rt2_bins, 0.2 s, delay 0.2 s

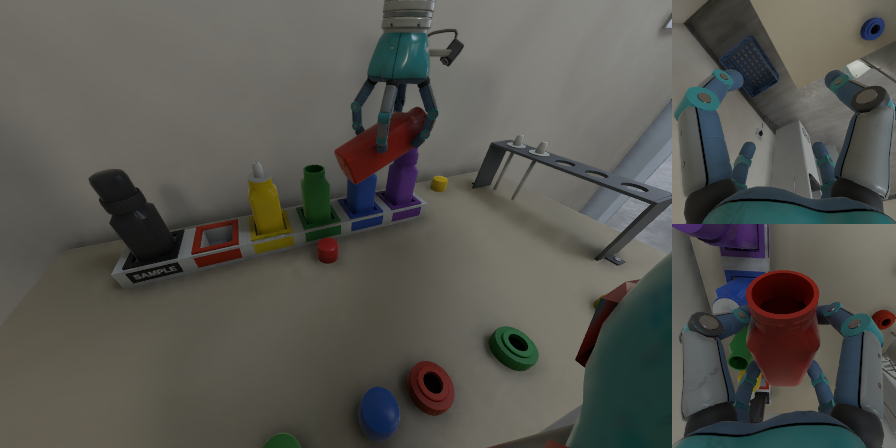R 396 -336 229, 2 0 -100, -53 85 -1, 74, tips 0 -44 123, 43 0 123, 0 43 123, -43 0 123. L 349 327 326, -1 1 -100, 0 -100 -1, 100, tips 0 57 123, 57 0 123, 0 -57 123, -57 0 123. Base. Head -36 38. Camera 146 -51 340, 64 -46 -62, -59 -81 0

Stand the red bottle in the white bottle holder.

0 151 168 133 108 97 172 136 128 128 128 128 128 128 128 128 128 128 128 128 128 128 128 128 128 128 52 128 128 128 128 128 128 128 128 128 128 128 128 128 128 128 128 128
